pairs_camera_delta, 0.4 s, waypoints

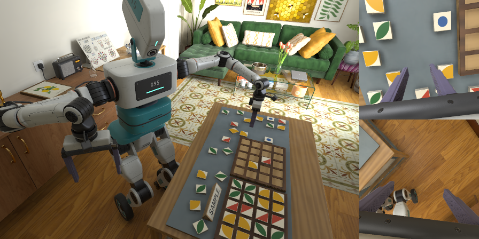R -283 187 735, -2 82 57, -96 14 -23, 128. L 452 18 1321, -2 83 56, -37 52 -77, 55. Base. Camera 818, 2 -82 -57

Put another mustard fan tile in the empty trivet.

R: position x=+0 y=+0 z=+0 | L: position x=+1 y=-41 z=+80 rotation rx=+0.5 ry=-0.2 rz=+0.2 | base forward=+0 left=+0 turn_left=+0.0
